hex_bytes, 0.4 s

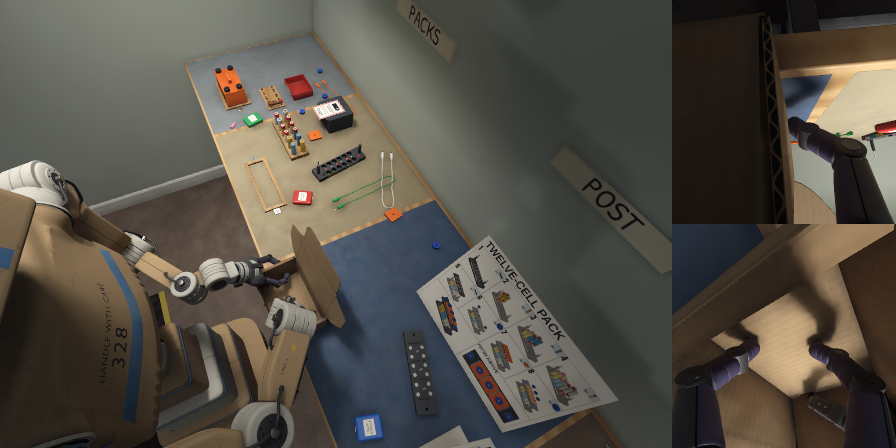R -91 999 278, 3 95 31, -99 -1 12, 47, tips 0 -32 146, 0 32 147. L -137 993 409, 67 66 35, -42 -5 90, 17, tips 0 9 145, 0 -24 145. Base. Camera 1869, 3 86 50, 100 -3 0

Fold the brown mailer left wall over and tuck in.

7FA7FC806800800800BE68008008008008008007D580C7E47FA8097F9FFF8007C77DB8007ED82C800800800
